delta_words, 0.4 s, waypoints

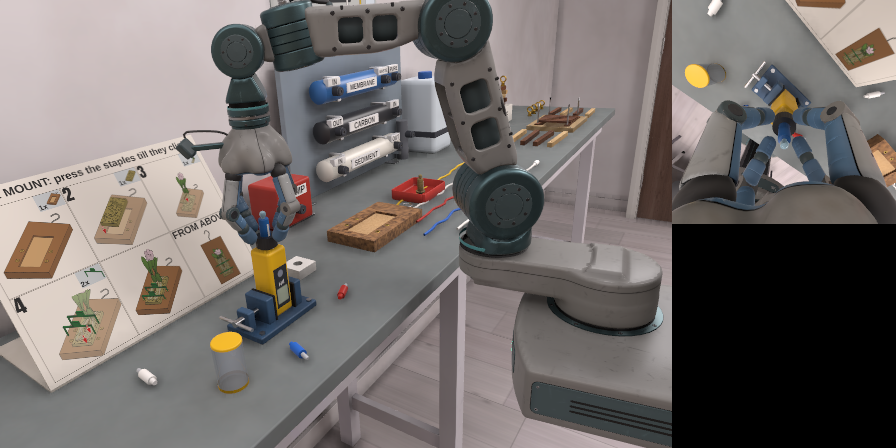R -133 286 726, 0 100 0, 62 0 78, 41, tips 0 -30 157, 29 0 158, 0 30 158, -30 0 158. Base. Camera 1307, -3 37 93, 100 7 0

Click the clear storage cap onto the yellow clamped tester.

R left 5 up 59 near 19 ccw 11 open 23t500488500i512500500m500512500r488500500 B500500500
